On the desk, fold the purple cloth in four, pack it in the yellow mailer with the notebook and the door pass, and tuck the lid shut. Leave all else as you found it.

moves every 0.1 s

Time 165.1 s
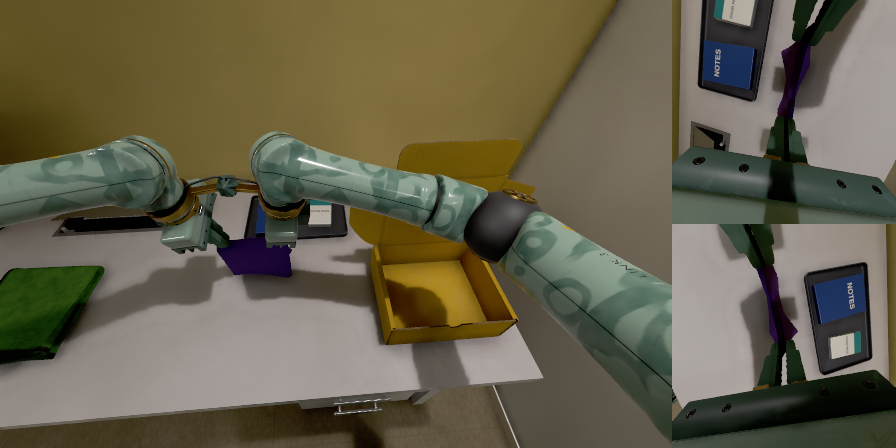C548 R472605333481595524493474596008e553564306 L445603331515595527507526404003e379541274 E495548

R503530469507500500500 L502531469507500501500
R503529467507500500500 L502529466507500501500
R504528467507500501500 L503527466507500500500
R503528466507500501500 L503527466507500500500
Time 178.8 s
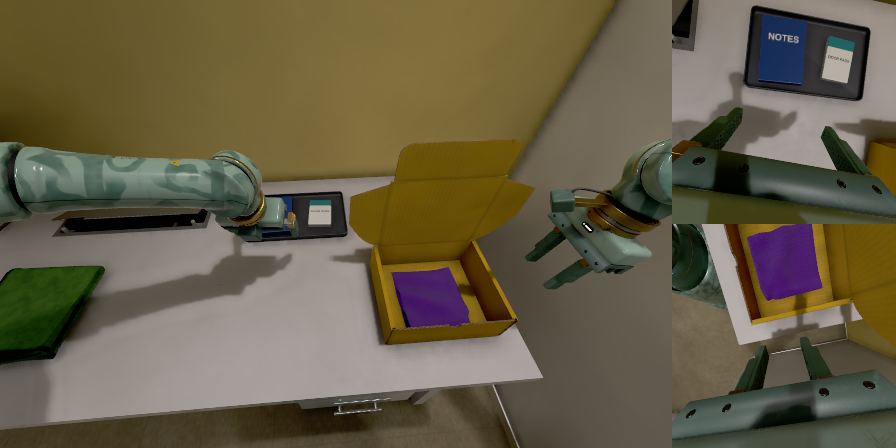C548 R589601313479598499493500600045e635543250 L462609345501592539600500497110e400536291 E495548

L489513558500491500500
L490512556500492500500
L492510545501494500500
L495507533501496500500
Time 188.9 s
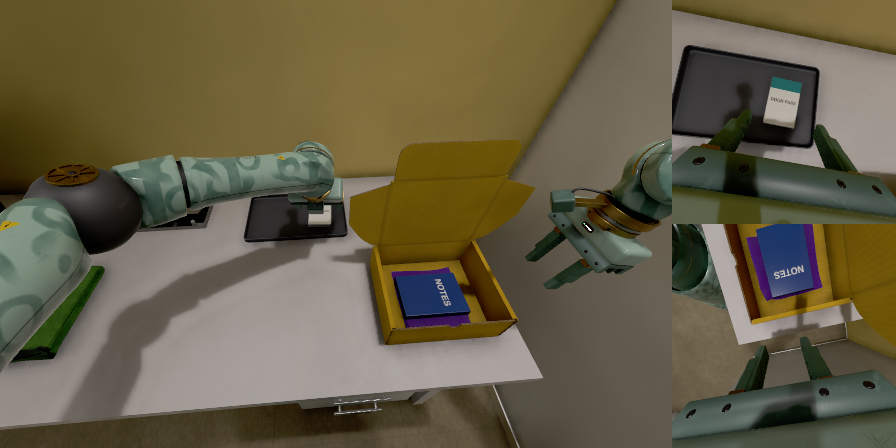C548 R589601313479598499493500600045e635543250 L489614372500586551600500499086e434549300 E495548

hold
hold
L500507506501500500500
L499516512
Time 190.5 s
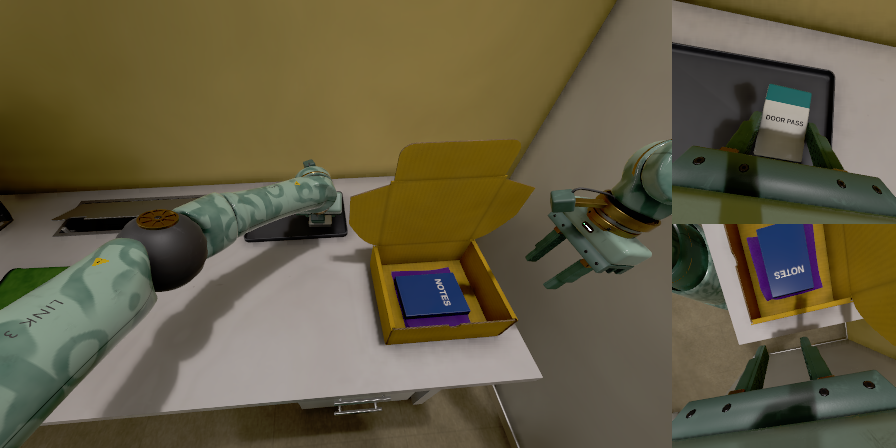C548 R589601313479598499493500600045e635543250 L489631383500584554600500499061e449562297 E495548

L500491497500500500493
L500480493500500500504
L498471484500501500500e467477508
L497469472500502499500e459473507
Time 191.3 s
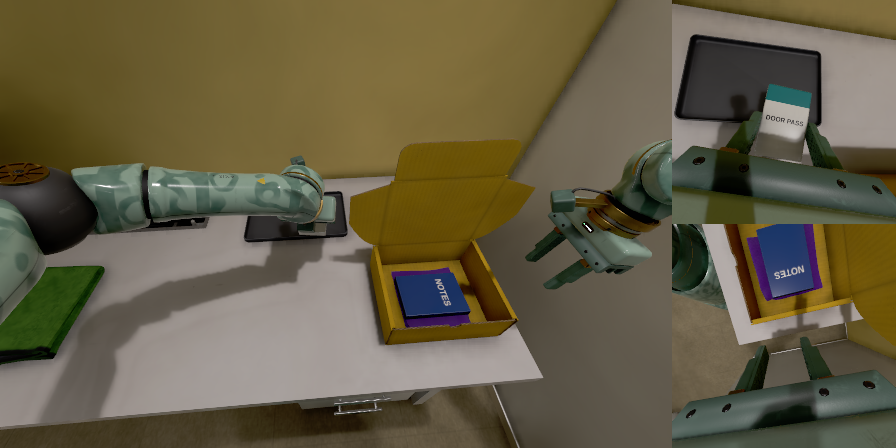C548 R589601313479598499493500600045e635543250 L486614358505583555600500491061e420547299 E495548

L491482440499507500500e466484491
L493482441499509500500e472485491
L498485446499513500500
L505487451500519500500
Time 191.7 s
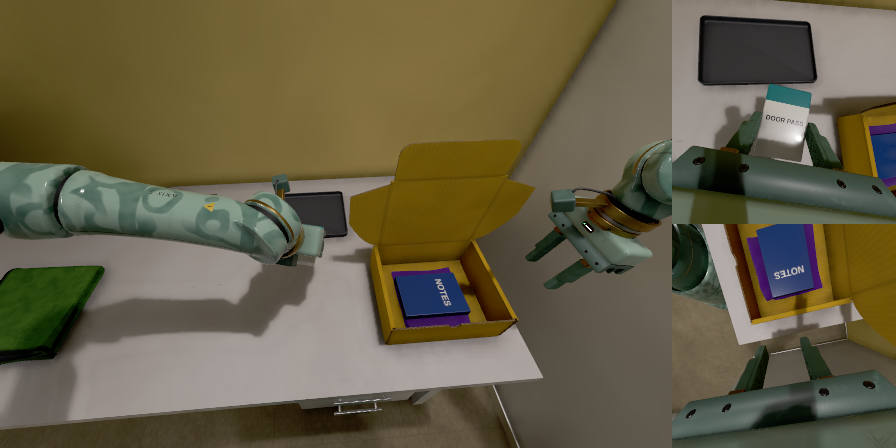C548 R589601313479598499493500600045e635543250 L483607333513583553597499477061e407541295 E495548

L513490458500525500500
L519492464500529500500
L525494470500531500500
L532495475500531500500
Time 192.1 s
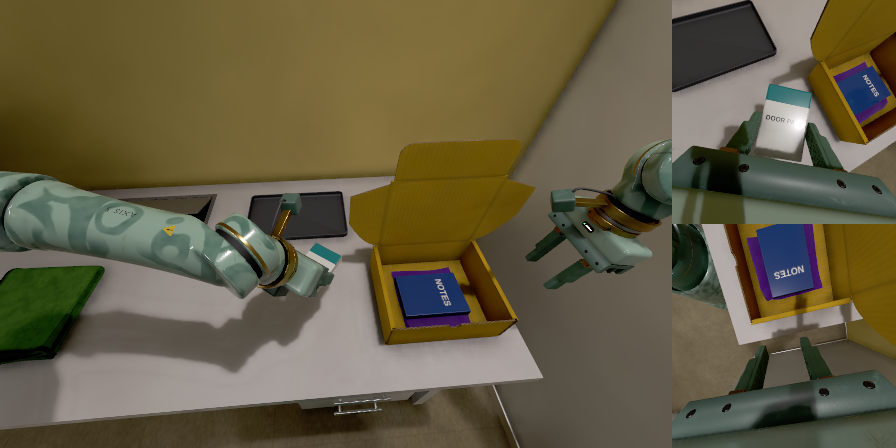C548 R589601313479598499493500600045e635543250 L490604317533583544580500440061e402540292 E495548

L543497486500529500500
L553499497500526500500e536495516
L559501504500525500500e545497516
L562502508500525499500
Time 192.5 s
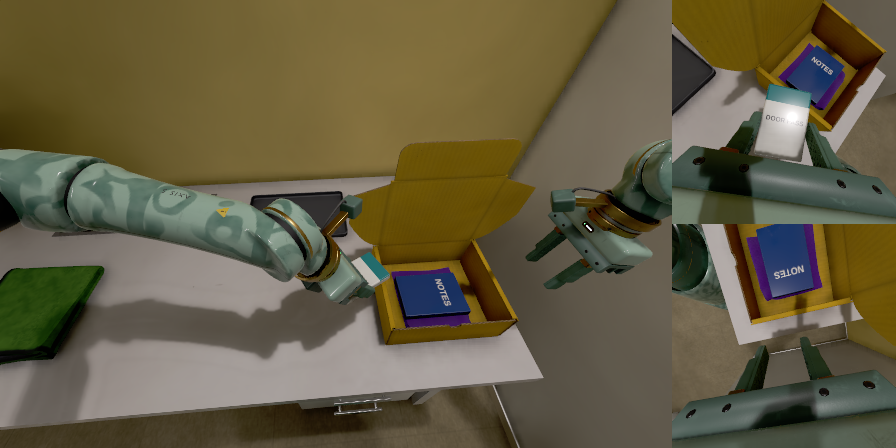C548 R589601313479598499493500600045e635543250 L512604314547584527549501413061e416539298 E495548

L564502509500525499500
L561504508500523499500
L554510507500519499500
L544519506500515499500
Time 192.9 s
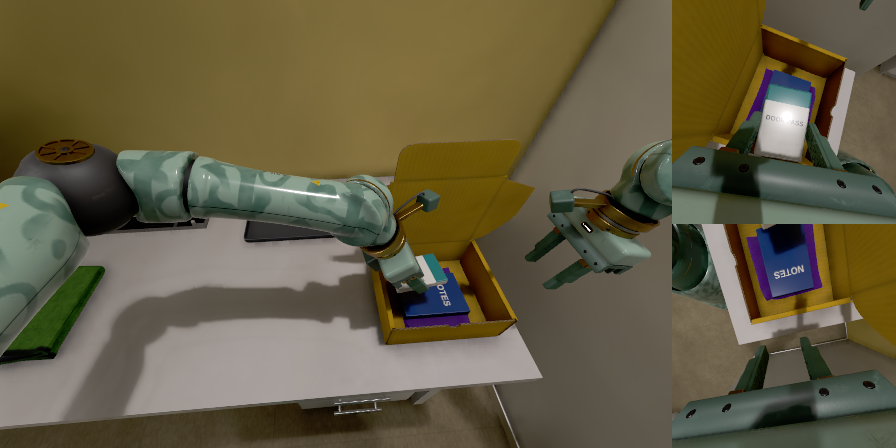C548 R589601313479598499493500600045e635543250 L538607317554584509516500401061e439544301 E495548

L530529505500509499500
L517536504500504500500
L509534503
L504529501
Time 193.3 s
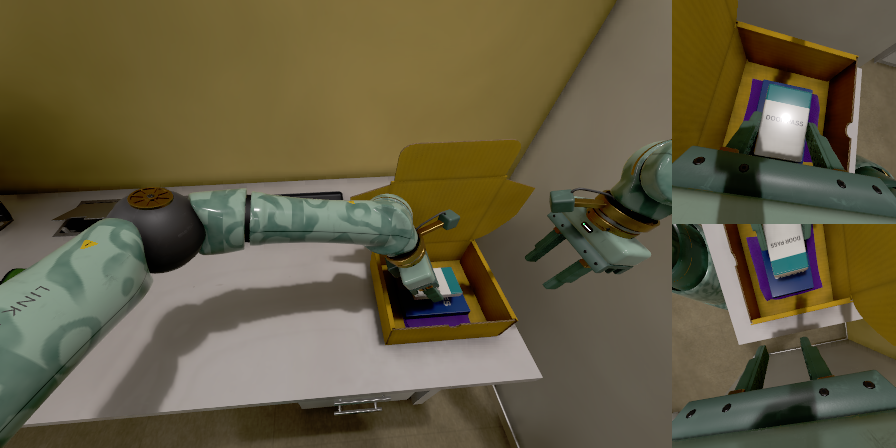C548 R589601313479598499493500600045e635543250 L548620319555584503507500400061e451556298 E495548

L500521500
L499513500
L500506500
L500502499
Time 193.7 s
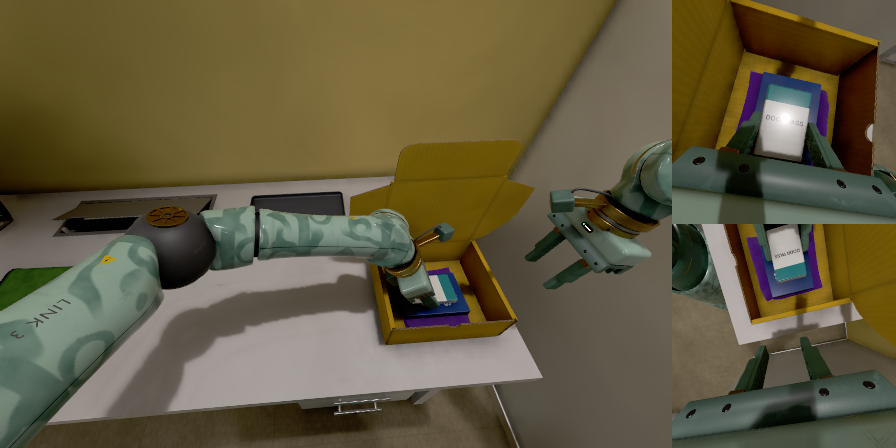C548 R589601313479598499493500600045e635543250 L548627320554584504507500400061e452561297 E495548

hold
hold
hold
hold
L500499500500500500525
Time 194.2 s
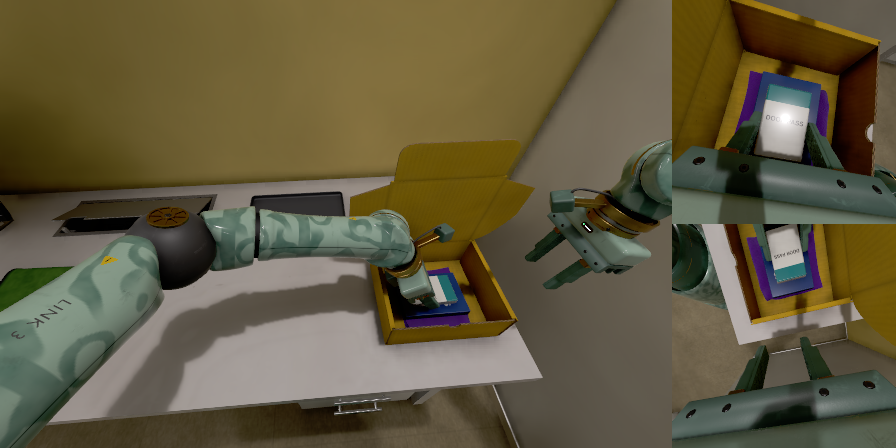C548 R589601313479598499493500600045e635543250 L548627320554584504507500400061e452561297 E495548

hold
hold
hold
L498493499
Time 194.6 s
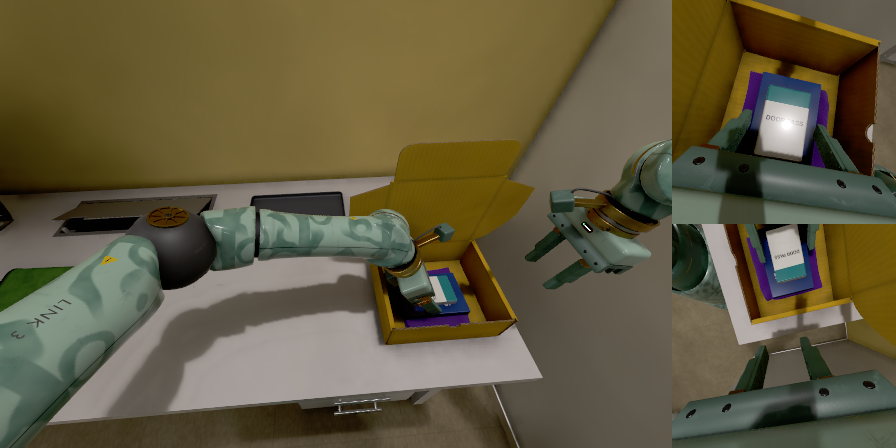C548 R589601313479598499493500600045e635543250 L548626320554584504507500400086e452561297 E495548

L495482500
L490470500
R499499502 L485461500500500502500e482469509
R499500506500500501500 L476462500500500505460e481465509
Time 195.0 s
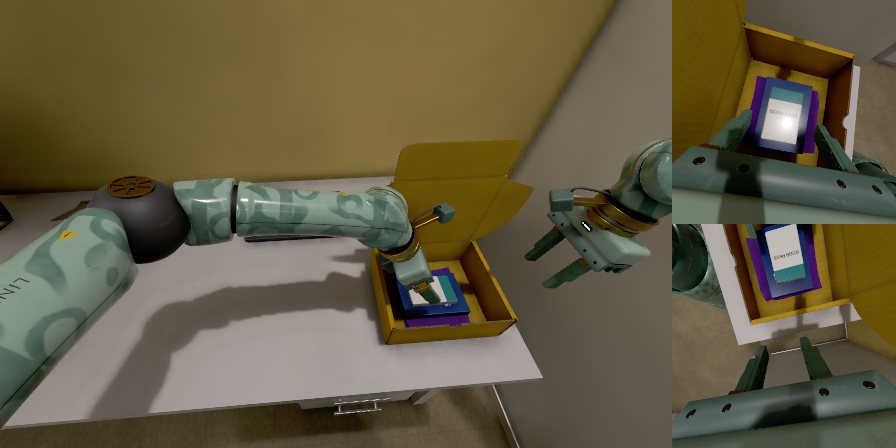C548 R589601314479598499493500600045e635544251 L543612320553585504508500400086e447552300 E495548

R499501512 L466471500500501509460e479467506
R498501517500500502500 L457481501499501513467e479470503
R498501520500500503500 L451489501498500516500e480472501
R498501519 L453495500498500515500e483477500
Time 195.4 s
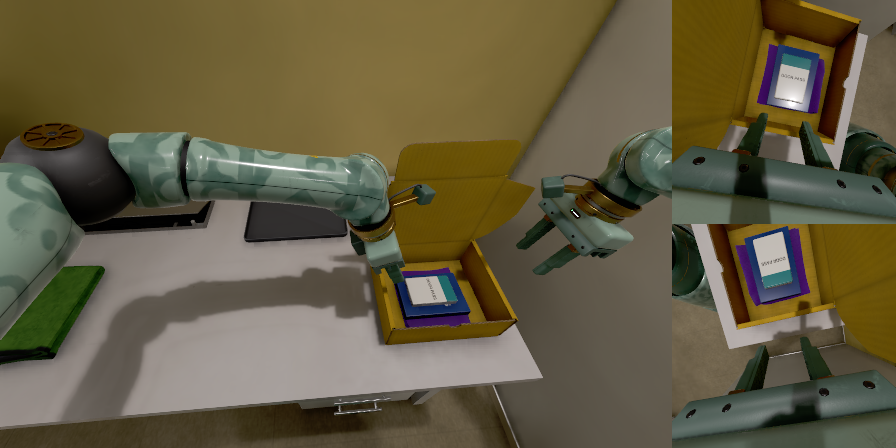C548 R588602321475597498493500600045e633549256 L524605320536593503508501400045e437539301 E495548

R498501516500500501500 L461497500499501513500
R499501510500500501500 L475498500499500509500
R500500504 L489499500
hold
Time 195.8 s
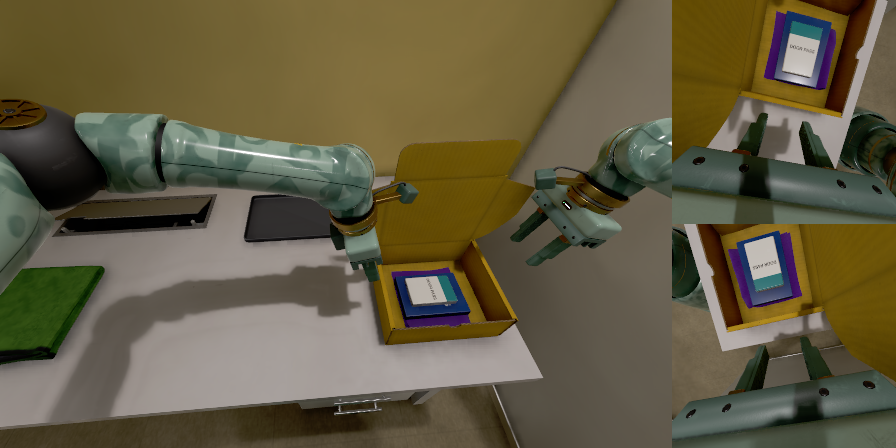C548 R588602325474597498493500600045e631552260 L515604320526596503508501400045e433533301 E495548

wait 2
L500499499
hold
R500496500e500497500 L500495499e499500499
R500489500e499492499 L499489499e499498497
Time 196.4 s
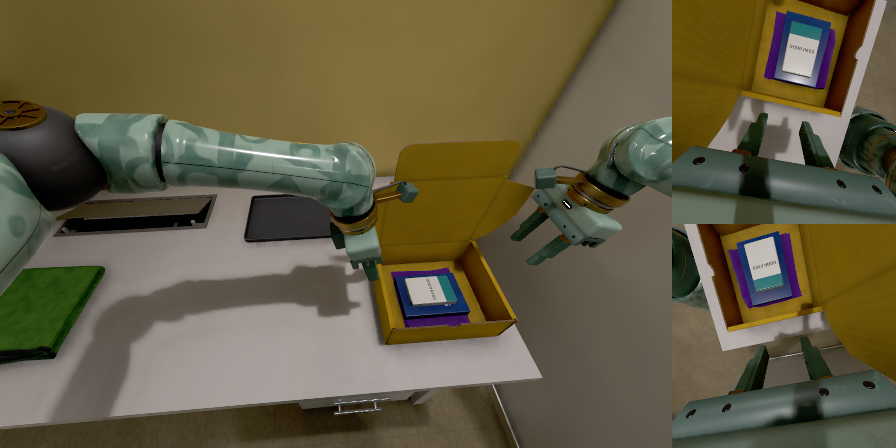C548 R588602325474597498493500600045e631552260 L515604320526597502508500400045e433534301 E495548

R500482499e498486498 L499483499e499493495
R500477498e498482498 L500478499501500500500e500488493
R499474499501500500500e498480498 L500474499e500485493
R499473500e498479499 L500473500e500483493
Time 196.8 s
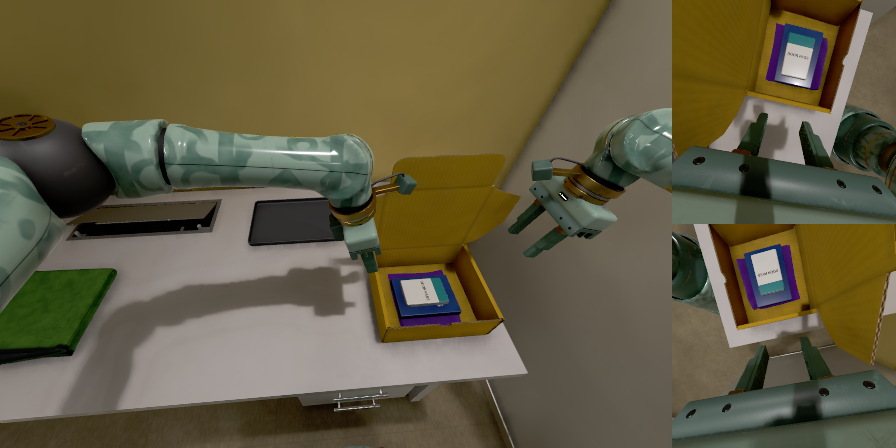C548 R587600329474597499493499600045e630554263 L515603324526597503507501400045e433538302 E495548

R500476500e498481499 L499477500e501484494
R500478500e498482500 L500479500e501485494
R500481499e498483500 L500481500e502486494
R500482499e498482499 L500482499e502486494
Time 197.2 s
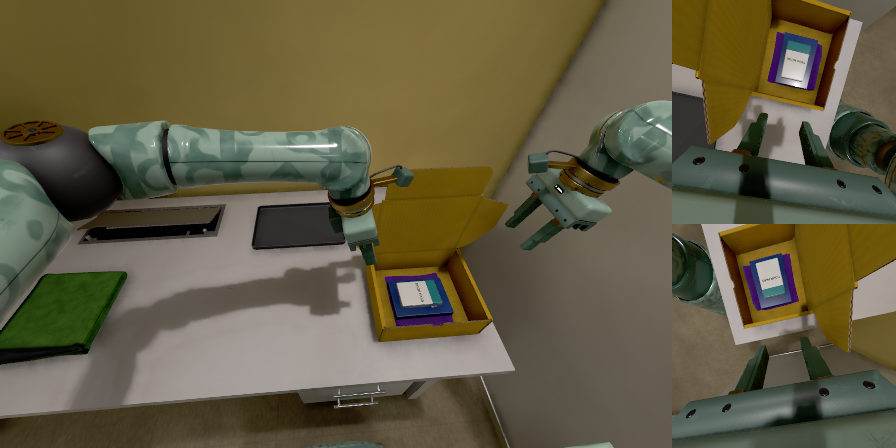C548 R587600332474597499493499600045e629554266 L515602327526597503508501400045e433539303 E495548

R500480500e498480499 L500480499e502484494
R500479500e497481500 L500479500e502484494
R499478500e497480500 L500479500e502484494
R499479500e498479500 L499479499e502484494
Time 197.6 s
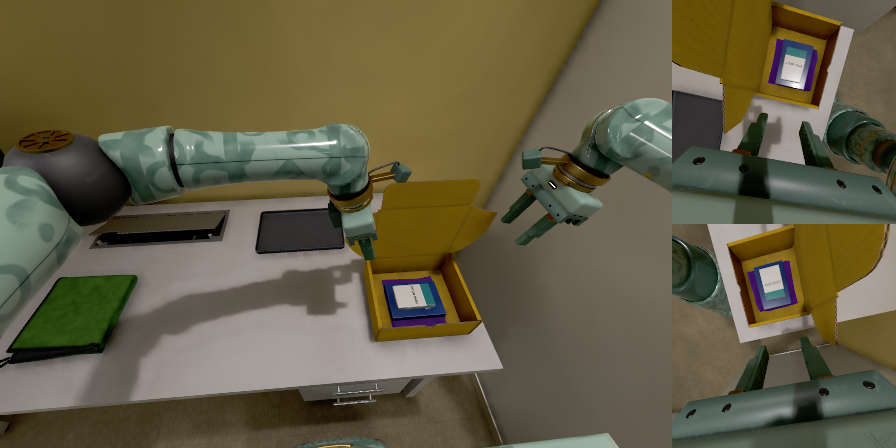C548 R587600336474597499493499600045e627556270 L515603331526597503507501400045e433543304 E495548

R500479499e498479500 L499479500e502484495
R500480499499500500500e498480500 L500480500e502486495
R500484500e498482500 L500484499e502489495
R500490500e498486499 L500490500499500500500e502494496
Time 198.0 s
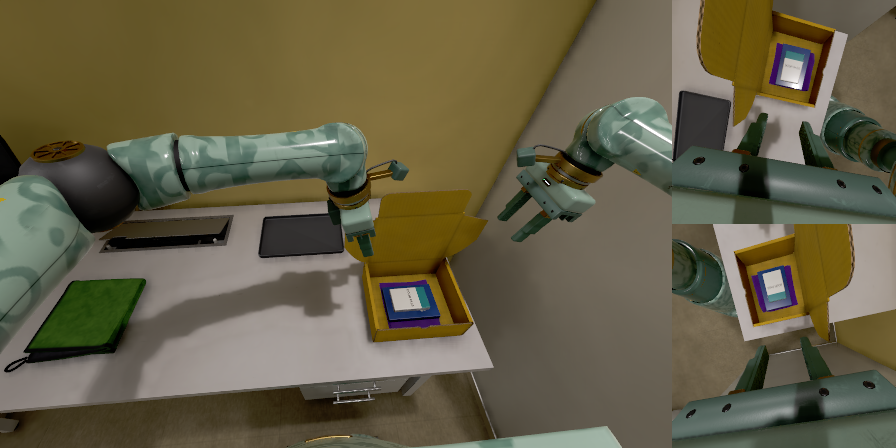C548 R586602339474596498493500600045e626556272 L514604334526597503507501400045e433546304 E495548

Le503500498
hold
hold
hold
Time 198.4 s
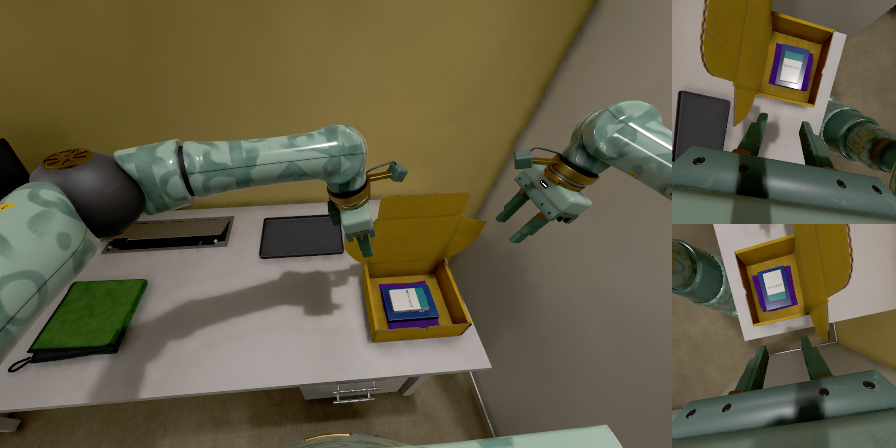C548 R587603339474597498493500600045e626556272 L514605334526597502507500400045e434547304 E495548

hold
R499502508500500500491 L497501508500500500491
R499505519 L495503518
R498509529 L493505528
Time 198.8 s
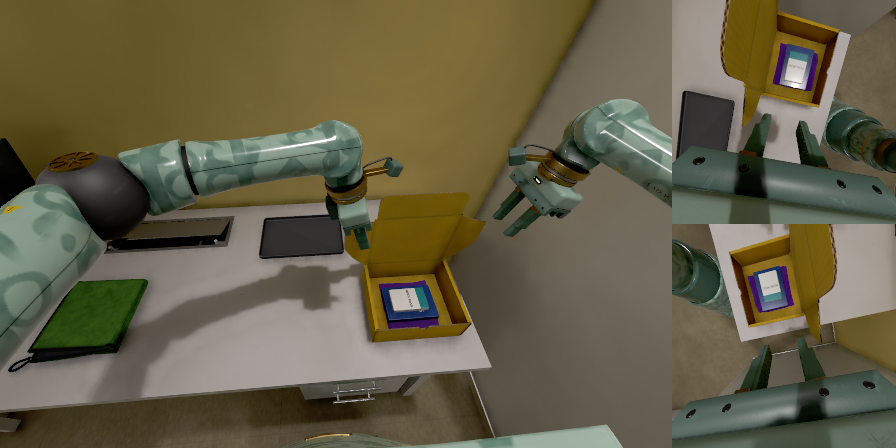C548 R586605345474596498492500600036e623557276 L513606340526597502507500400036e435548304 E495548

R497512535 L491506534
R497516533501500499500 L492510532
R495519527 L495515526501499500500
R494522517 L500521517
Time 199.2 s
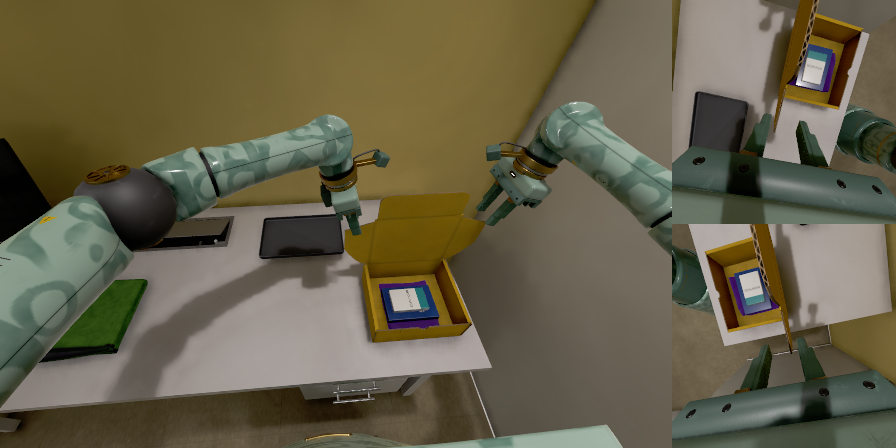C548 R585612357474597497492501600036e613562287 L510612352526597502508500400036e441551303 E495548

R494524509 L504523509
R495521503 L505520503
R496515500501500500500 L504514501
R497507499 L502507500
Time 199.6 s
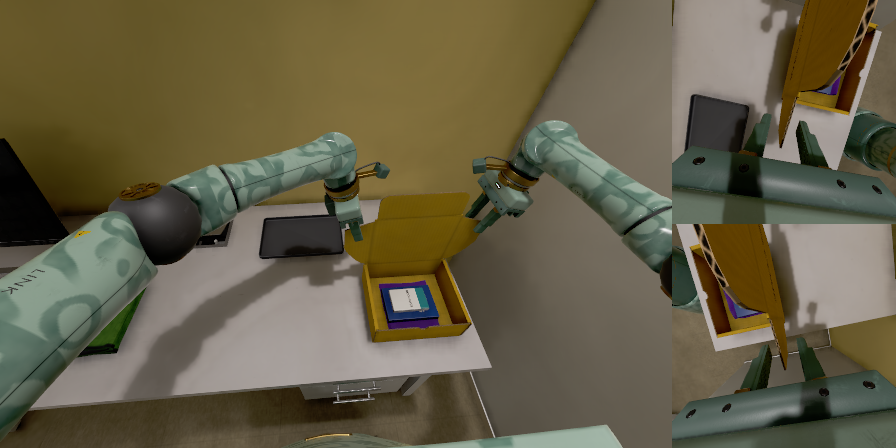C548 R583620359474597498492500600036e609566288 L512619354526597502508500400036e447556302 E495548

R499502499500500500464 L501503499500500500464
R499501499
L500501500
hold
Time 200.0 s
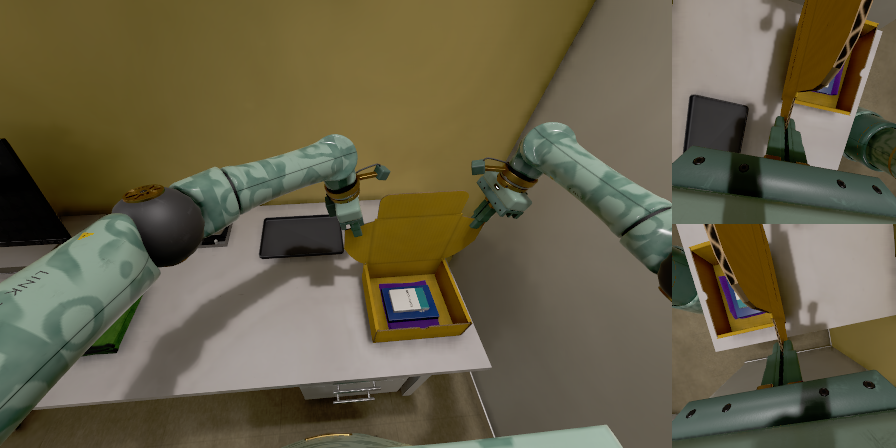C548 R583621359474597497492501600002e609567289 L512620354526597502508500400002e448557302 E495548

hold
hold
R499500500501500500500
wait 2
R499501498501506500500 L501500498500493500500
R498501496501514500500 L502501496500485500500
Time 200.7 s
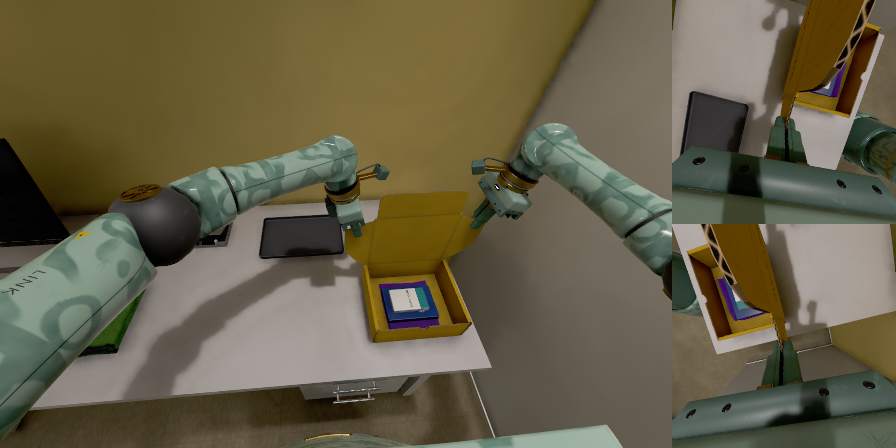C548 R583621358474597500499500600002e610567288 L512620354526597504515501401002e447557302 E495548

R498501493501521500500 L503501493500478500500
R497502492501526500500 L504501492499473500500
R495502491500530500500 L506501492499470500500e496491502
R494502491500531501500 L507501492499469500500e501489502
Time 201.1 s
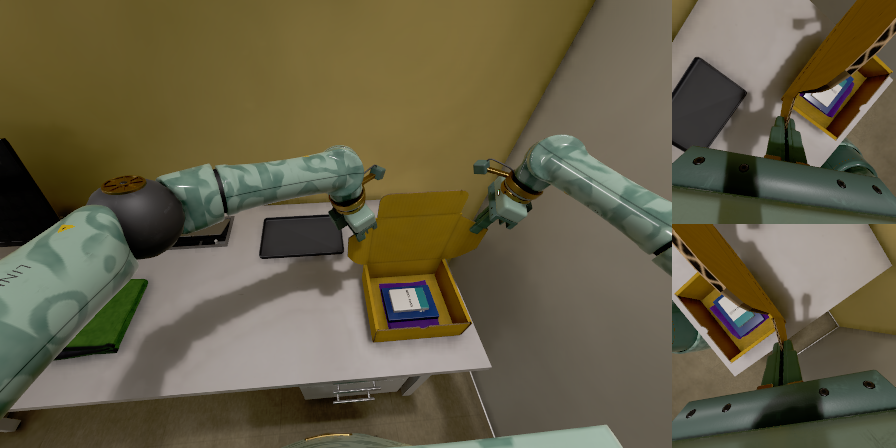C548 R582621355477597510538499592002e616566281 L514620351522596515553501415002e443555303 E495548

R493503492500531501500 L508501492499469500500e506490502
R492503492500531501500 L508501492499468500500
R492503493500531501500 L509501493499469500500
R492503494500531500500 L510501495498469500500
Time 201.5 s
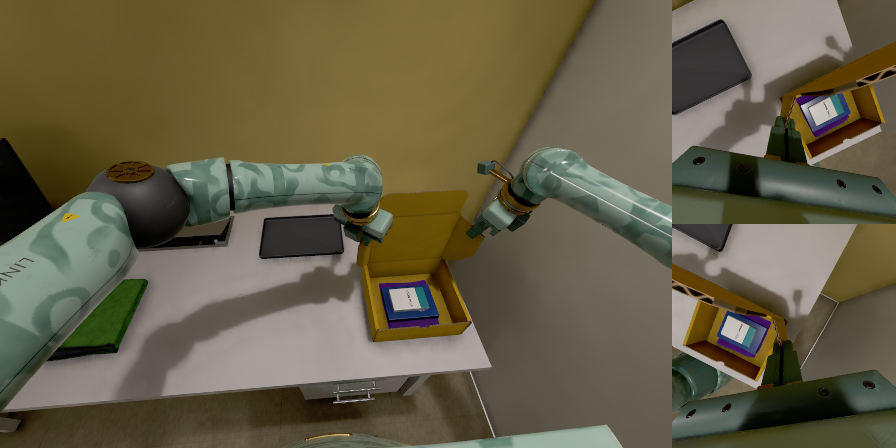C548 R579621352484597520576499565002e620565276 L517620348514596524586500449002e446550304 E495548

R491503495500531500500 L510501496498469500500
R491503495500531501500 L510501496499470500500
R491503496501530501500 L510502497499470500500
R492504496501528501500 L510502497500471500500
